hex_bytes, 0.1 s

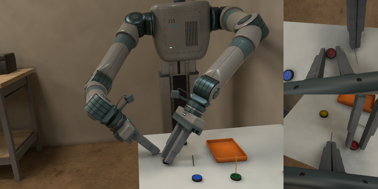R 12 441 855, 66 73 18, 27 0 -96, 1. L 50 439 796, -55 82 -16, -28 1 96, 29. Camera 458, -2 27 96, 100 8 0

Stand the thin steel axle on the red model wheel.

800800800800800800FFF800800800800800800DA8
